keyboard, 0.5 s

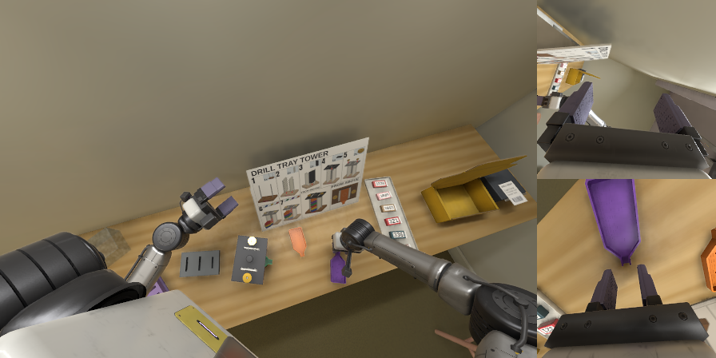R 272 822 63, -1 99 -16, -99 0 10, 34. L -120 549 184, 76 -4 65, -21 -96 18, 94. Base. Camera 866, 0 92 39, 100 0 0

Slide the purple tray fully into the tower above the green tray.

R> a1 f23 x33
